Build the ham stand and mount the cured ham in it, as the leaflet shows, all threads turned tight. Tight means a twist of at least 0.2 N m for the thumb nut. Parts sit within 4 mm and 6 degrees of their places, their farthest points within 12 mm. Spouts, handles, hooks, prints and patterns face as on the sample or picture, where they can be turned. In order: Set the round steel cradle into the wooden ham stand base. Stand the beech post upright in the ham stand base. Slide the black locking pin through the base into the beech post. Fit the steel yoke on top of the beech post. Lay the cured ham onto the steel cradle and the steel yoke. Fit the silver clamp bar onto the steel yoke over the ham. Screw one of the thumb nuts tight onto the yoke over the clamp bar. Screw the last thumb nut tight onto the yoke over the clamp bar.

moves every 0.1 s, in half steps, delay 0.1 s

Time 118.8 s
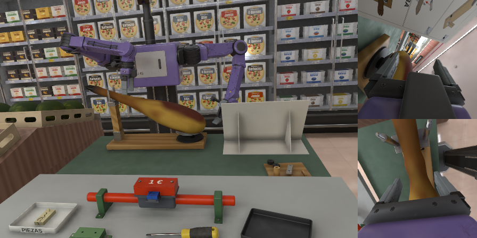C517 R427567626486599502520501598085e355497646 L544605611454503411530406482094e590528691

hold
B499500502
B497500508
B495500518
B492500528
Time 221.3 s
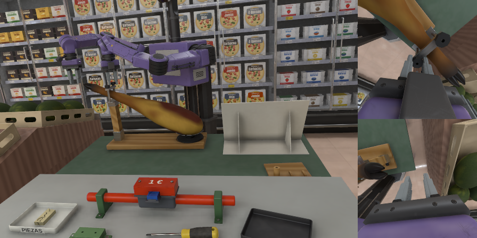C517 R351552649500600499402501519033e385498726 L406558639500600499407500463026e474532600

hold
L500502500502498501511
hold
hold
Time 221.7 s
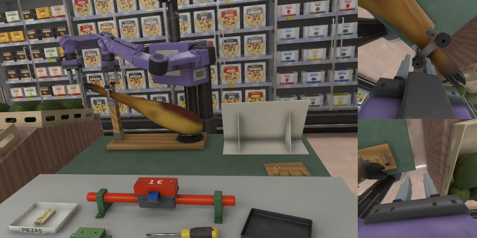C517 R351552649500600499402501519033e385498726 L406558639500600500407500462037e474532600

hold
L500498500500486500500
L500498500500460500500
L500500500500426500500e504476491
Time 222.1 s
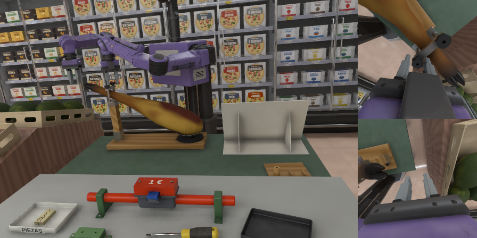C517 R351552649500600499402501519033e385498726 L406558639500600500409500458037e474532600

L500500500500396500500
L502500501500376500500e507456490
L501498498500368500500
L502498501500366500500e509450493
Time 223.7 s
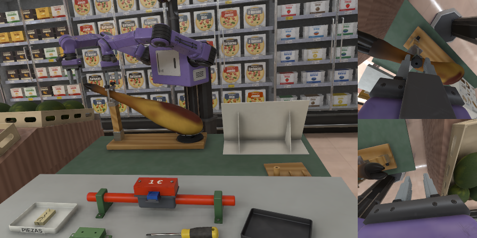C517 R351552649500600499402501519033e385498726 L406558639500600500586500552037e481496603

L500500500500366500500
L500500500500366500500
L500500500500366500500e510460539
L500498500500368500500
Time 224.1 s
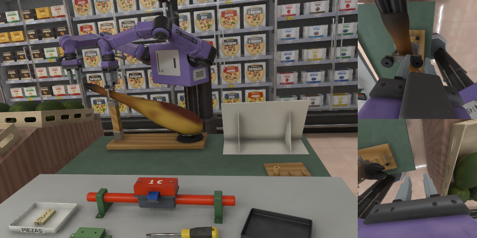C517 R351552649500600499402501519033e385498726 L406558639500600500519500598037e483488610

L502498501500368500500
L500498500500366500500e509466545
L501500498500366500500
L500500500502376501500e506478537
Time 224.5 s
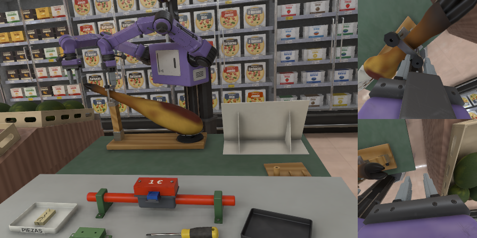C517 R351552649500600499402501519033e385498726 L406558640500600500449500586037e484483616

L500500500500396500500e504488521
L500500500500426500500
L501500498500460500500
hold
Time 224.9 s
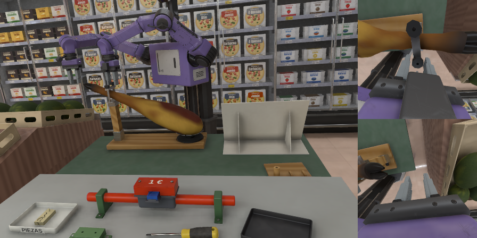C517 R351552649500600499402501519033e385498726 L406558639500600500408500540037e485480621

hold
L502500501500500500483
hold
L500500500
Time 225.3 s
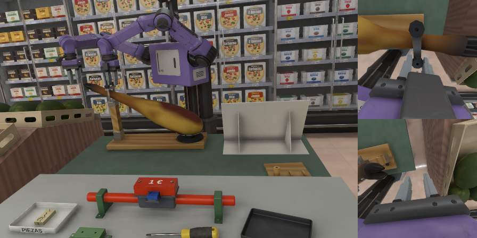C517 R351552649500600499402501519033e385498726 L406558639500600500408500538027e485480621

hold
L500500500500504500500
L502500501500512500500
L502500501500538500490
L502500501500578500500e498518464
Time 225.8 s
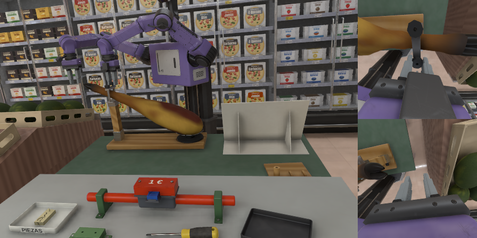C517 R351552649500600499402501519033e385498726 L406558639500600500409500542027e484480621

L502500501500612500500
L503500499500630500500
L503500499500634500500e492536451
L503500499500634500500
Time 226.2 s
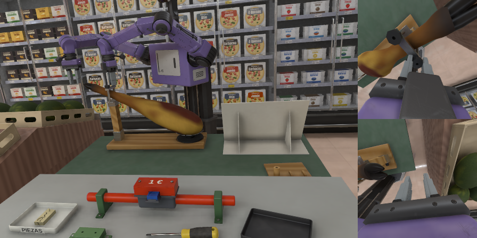C517 R351552649500600499402501519033e385498727 L406558640501600500465500594026e483486612

L501500498499634502500
L501500498499634502500e490542461
L501500498499634502500
L501500498499634502500e491548466
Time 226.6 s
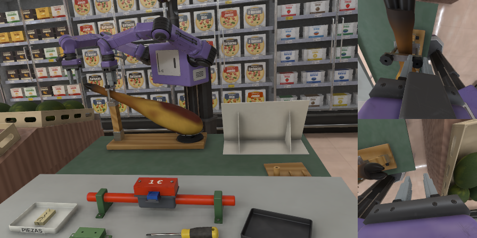C517 R351552649500600499402501519033e385498727 L406558640501600501537499593026e482491607

L501500498499634502500
L501500498499634502500e490548472
L501500498499634502500
L501500498501634503500e490550476
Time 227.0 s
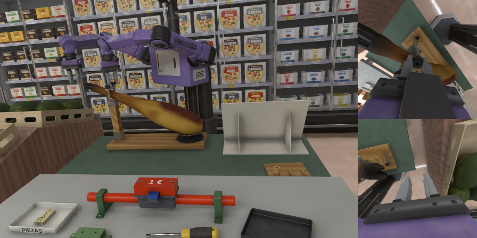C517 R351552649500600499402501519033e385498726 L406558640501600500597499525026e480502600

L501500498501634503500
L498500499501634503500e492554483
L498500499501634503500
L498500499501634503500e491556490
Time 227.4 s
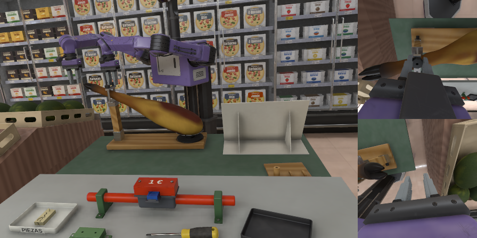C517 R351552649500600499402501519033e385498726 L406558639501600500583499445026e478511598

L500500500501632503500
L500500500501632503500e489558495
L500500500501634503500
L500500500502634501500
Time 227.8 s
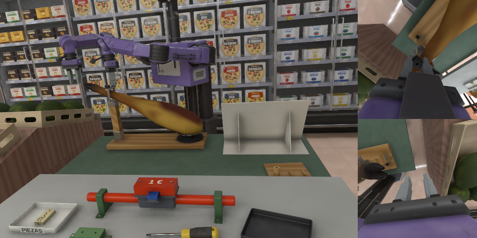C517 R351552649500600499402501519033e385498726 L406558639501600499526499403026e476517597

L500500500502634501500e491552505
L499500502502634501500
L499500502502634501500
L499500502502634501500
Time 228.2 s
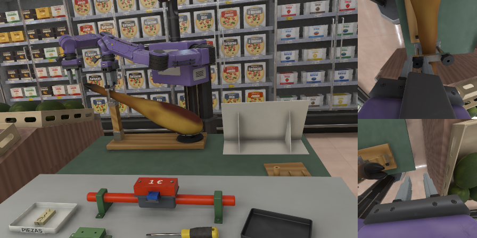C517 R351552649500600499402501519033e385497726 L406558639501600499446499416026e475526598

L500500500502612501500
L500500500502576501500
L500500500502538501500
hold
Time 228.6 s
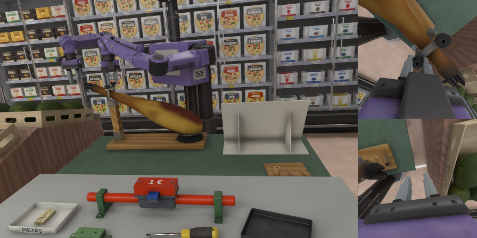C517 R351552649500600499402501519033e385497727 L406558639500600499407500464026e474532600

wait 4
L502500501
hold
L504500502
hold
hold
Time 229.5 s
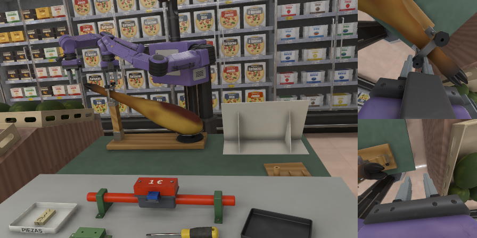C517 R351552649500600499402501519033e385497727 L406558639500600499406500467026e474533600

L502500501502500501511
hold
hold
hold
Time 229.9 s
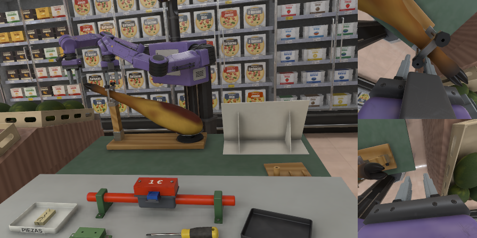C517 R351552649500600499402501519033e385497727 L406558639500600500406500467037e474533600

L500500500500496500500
L500500500500472500500
L502500501500444500500
L502498501500410500500
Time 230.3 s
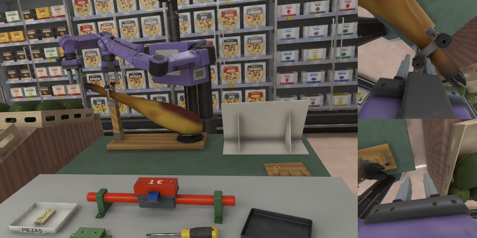C517 R351552649500600499402501519033e385497726 L406558639500600500409500458037e474533600

L502500501500386500500e507458488
L500498500500370500500
L500500500500366500500e510452491
L500498500500366500500
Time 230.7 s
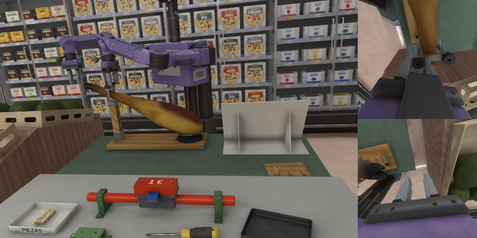C517 R351552649500600499402501519033e385498726 L406558640500600500458500409037e475525597

L500500500500366500500e510448498
L501498498500366500500
L500500500500366500500e509452504
L501500498500368500500
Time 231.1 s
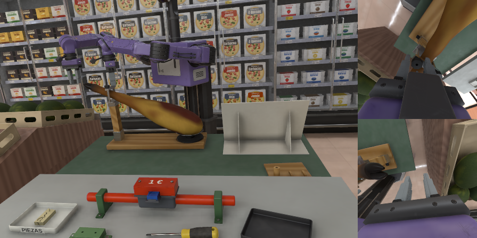C517 R351552649500600499402501519033e385498726 L406558639500600500539500408037e477515597

L500500500500368500500e509454508
L500498500500366500500
L502498501500366500500e510454513
L502498501500366500500
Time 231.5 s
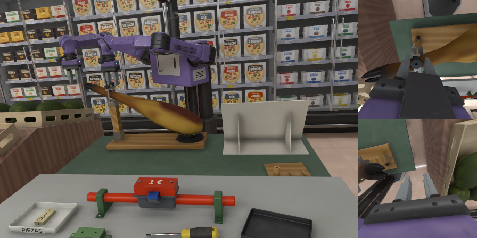C517 R351552649500600499402501519033e385498726 L406558639500600500594500467037e479507598

L502500501500366500500
L500500500500366500500e510452524
L500500500500366500500
L500498500500366500500
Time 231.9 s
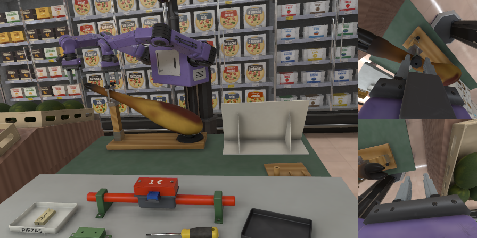C517 R351552649500600499402501519033e385498726 L406558640500600500582500557037e481495603

L500498500500366500500e510458533
L500498500500368500500
L500500500500368500500
L501500498500366500500e508462543
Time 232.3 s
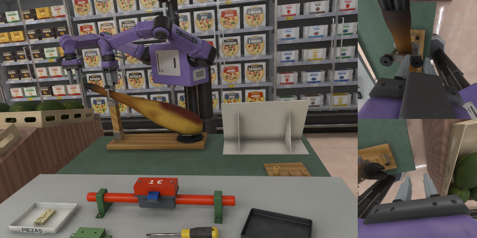C517 R351552649500600499402501519033e385498726 L406558640500600500514500599037e483488610

L500500500500366500500
L502500501500366500500
L500498500500370500500e508472547
L501498498500386500500
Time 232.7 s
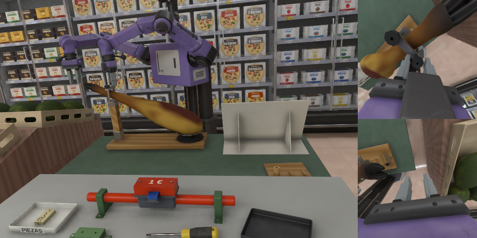C517 R351552649500600499402501519033e385498726 L406558640500600500436500577037e484481619

L500500500500408500500e503492514
L500500500500444500500
L500500500500474500500
L501500498
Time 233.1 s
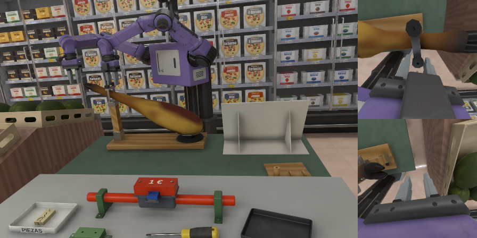C517 R351552649500600499402501519033e385498726 L406558640500600500410500544037e485480621

L500500500500500500483
L502500501
hold
hold
hold
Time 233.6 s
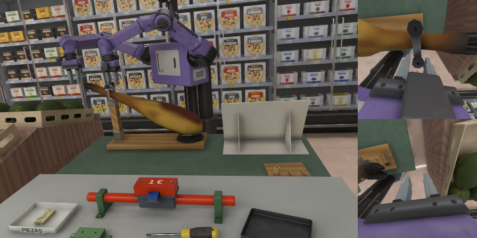C517 R351552649500600499402501519033e385498726 L406558639500600500410500543037e485480621

hold
hold
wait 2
L501500498500506500490
L501500498500518500500
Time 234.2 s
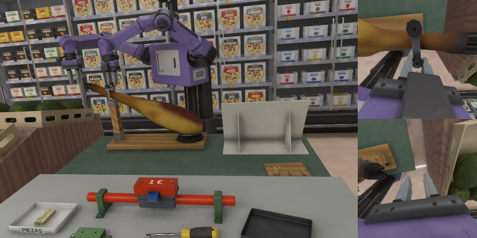C517 R351552649500600499402501519033e385498726 L406558640500600500410500543027e485480621

L501500498500556500500e498514475
L502500501500596500500
L501500498500622500500
L501500498500632500500e493534449
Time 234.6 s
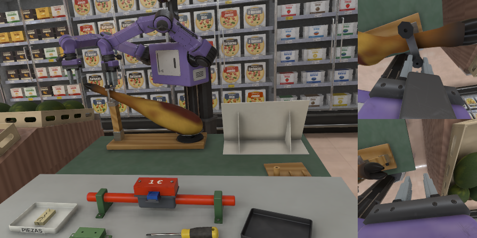C517 R351552649500600499402501519033e385498726 L406558640500600500434500575026e484484615

L501500498500634500500
L500500500499634502500
L500500500499634502500e491542459
L500500500501634503500
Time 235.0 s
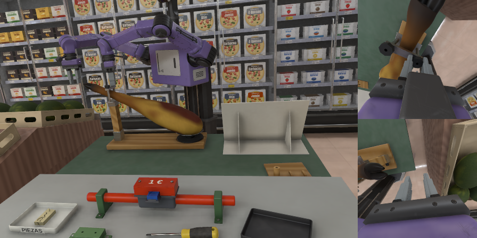C517 R351552649500600499402501519033e385498726 L406558639501600500510500599026e482490607

L500500500501634503500
L500500500501632503500e492544468
L500500500499634502500
L502500501501634503500e490552472
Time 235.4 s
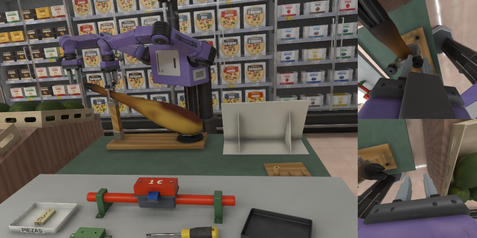C517 R351552649500600499402501519033e385498726 L406558639501600500574499567026e481496603

L502500501501634503500
L502500501501634503500e490554478
L501500503501634503500
L501500503501634503500e492554483
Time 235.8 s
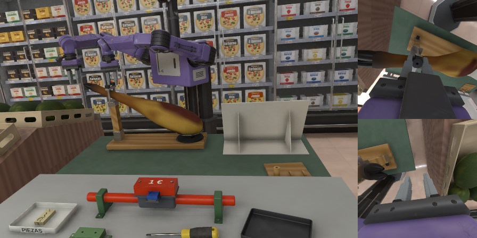C517 R351552649500600499402501519033e385498726 L406558639501600500598499480026e479508598

L501500503501634503500
L502500501502634501500e491556492
L502500501502634501500
L502500501502634501500e490558498
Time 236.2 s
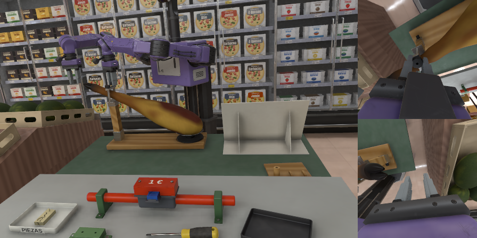C517 R351552649500600499402501519033e385498726 L406558639500600499551499414026e477517597

L502500501502634501500
L502500501502634501500e489556506
L502500501502634501500
L502500501502634501500
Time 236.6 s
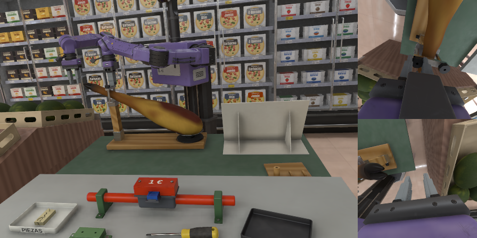C517 R351552649500600499402501519033e385498726 L406558639500600499470499404026e475526598

L502500501500634500500
L502500501500626500500
L502500501500592500500
L500500500500552500500
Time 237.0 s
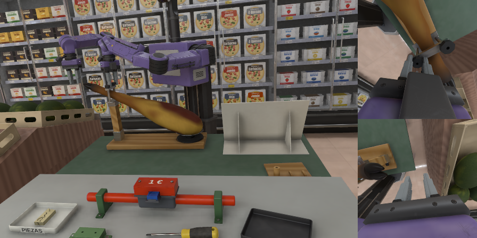C517 R351552649500600499402501519033e385498726 L406558640500600500415500448026e474531599

L501500498500522500500
hold
hold
hold
